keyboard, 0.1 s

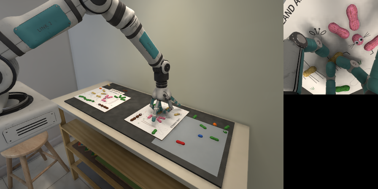R 128 429 684, 10 99 -10, -69 14 71, 19, tips 0 -18 133, 112 -37 129, 11 14 133, -10 14 132, -113 -36 129. Base. Camera 453, 1 43 90, 100 -3 0

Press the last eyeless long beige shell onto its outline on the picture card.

> f2 w1 x1
